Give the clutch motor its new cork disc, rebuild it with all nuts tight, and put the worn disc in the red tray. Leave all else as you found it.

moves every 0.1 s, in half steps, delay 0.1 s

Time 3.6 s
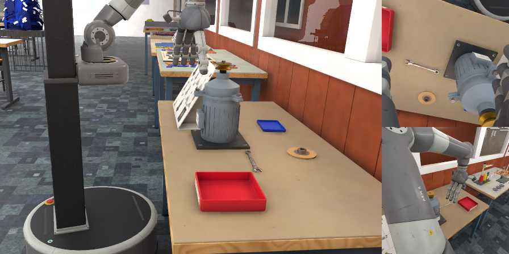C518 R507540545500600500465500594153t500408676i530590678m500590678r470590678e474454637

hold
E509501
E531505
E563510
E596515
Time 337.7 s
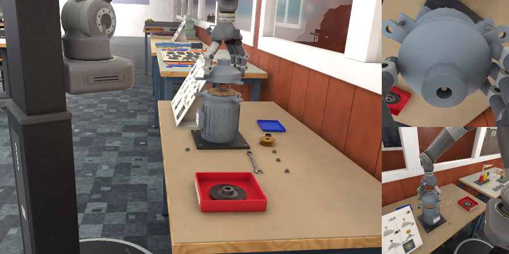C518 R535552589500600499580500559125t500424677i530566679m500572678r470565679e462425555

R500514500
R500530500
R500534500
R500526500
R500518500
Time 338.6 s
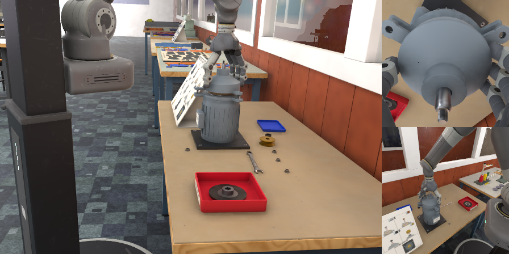C518 R535561589500600499580500559125t500424677i530566679m500572678r470565679e466428559

R500500500
hold
hold
R500500500
R500502500
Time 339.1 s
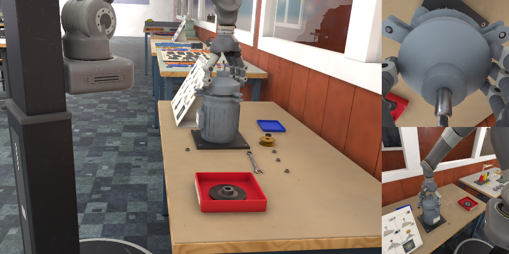C518 R535562589500600499580500559125t500424677i530566679m500572678r470565679e466429560

R500504498
R500504498
R500504500
R500504500
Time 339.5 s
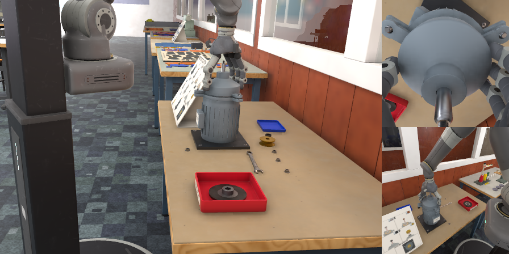C518 R535564588500600499580500560125t500424677i530566679m500572678r470565679e467429560

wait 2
R500502500t500520502i500490501m500485501r500491501
Rt500507501i500497500m500495500r500497500
Rt500499500i500501500m500501500r500501500
Rt500498500i500502500m500502500r500502500
Rt500497500i500503500m500503500r500503500
Rt500497500i500504500m500504500r500504500
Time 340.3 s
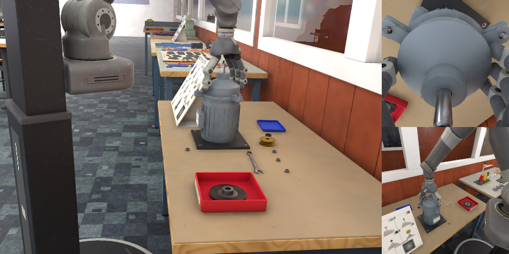C518 R535565589500600499580500559129t500421676i530567679m500574677r470567679e467430561

Rt500491500i500513500m500510501r500515500
Rt500491500i500517500m500512501
R500498500r500512500
Rm500503500r500507499
hold
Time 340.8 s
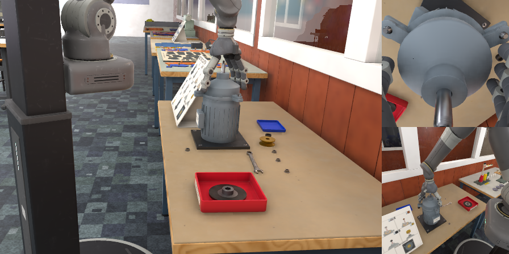C518 R535565589500600499580500559152t500411676i530585679m500587678r470582679e467430561

Rt500501500
hold
Rr500501500
hold
Rt500499500
hold
R500496500
R500476500
R500452500
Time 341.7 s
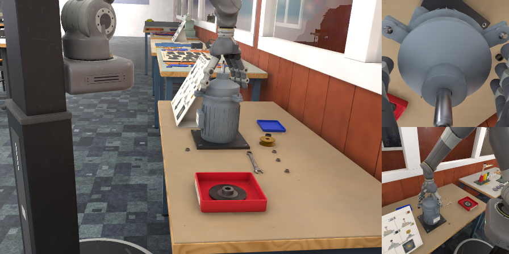C518 R535564589500600499580500559153t500411676i530586678m500586678r470587678e467429560

R500436498
R500428498
R500428500
R500432500
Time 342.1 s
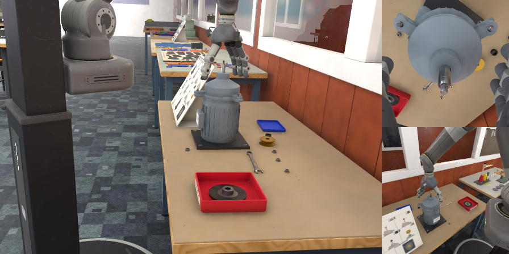C518 R535551588501600499580500559153t500411676i530586679m500587678r470587678e462425555

R503450494500498500500
R507468491500494500500
R507484493
hold
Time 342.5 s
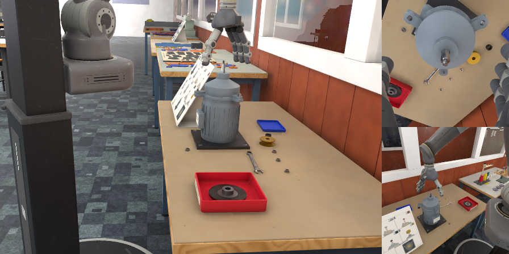C518 R536540588501600500580500560153t500411676i530586679m500587678r470587678e459421549

hold
Ri500501499
Ri500507497m500501500r500506498
Rt500498500i500516493m500502500r500515494
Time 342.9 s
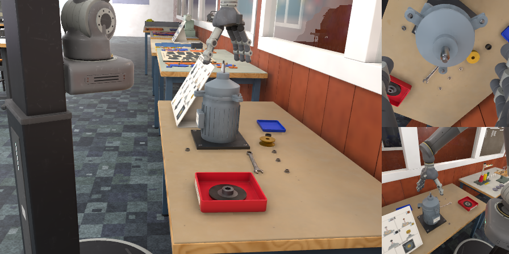C518 R536539587501600499579500562153t500411676i530586678m500587678r470587678e459421549

Rt500497500i500528487m500503500r500529486
Rt500497500i500525487m500503500r500528485
Ri500518488r500522486
Ri500513490r500512490
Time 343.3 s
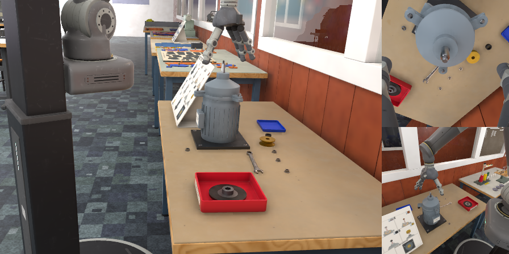C518 R536539587501600499579500562153t500408676i530607670m500589678r470607670e459421549

hold
Rr500503497
R500502498t500504500m500496500
R505508492500498500500t500512500m500488500
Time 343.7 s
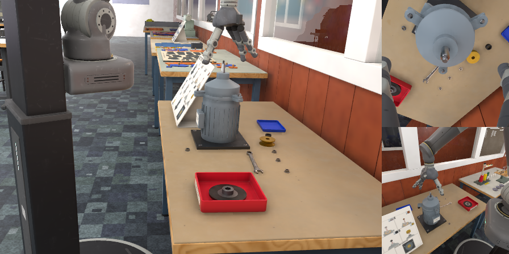C518 R536539587501600499579500562153t500407676i530624658m500591678r470620661e459421549

R511514485500496500500m500488500
R516522477500492500500t500510499m500489499
R519526474500490500500t500508499m500489499
R521530470500488500500t500507500m500489500
